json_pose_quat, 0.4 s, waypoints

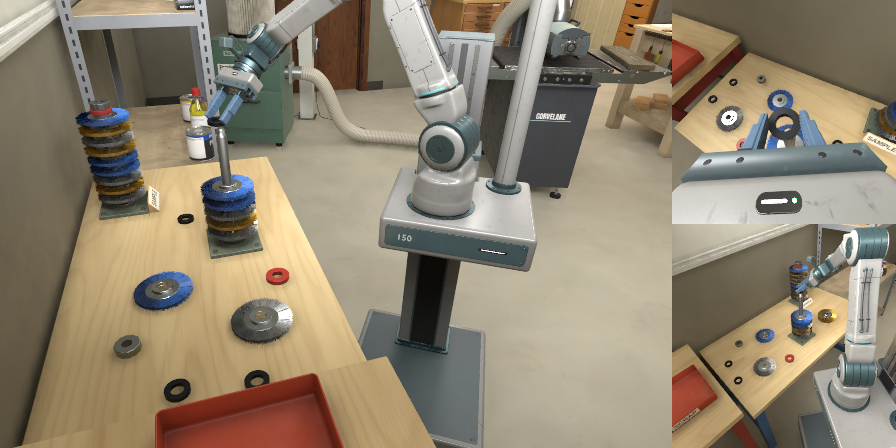R 133 -542 364, 71 -28 -64, -37 -93 0, 44. Base. Camera 1102 28 730, -82 -23 -52, -28 96 1
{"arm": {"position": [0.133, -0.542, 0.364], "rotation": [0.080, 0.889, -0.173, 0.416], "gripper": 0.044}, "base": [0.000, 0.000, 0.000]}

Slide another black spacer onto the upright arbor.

{"arm": {"position": [0.123, -0.543, 0.265], "rotation": [0.081, 0.889, -0.176, 0.415], "gripper": 0.034}}
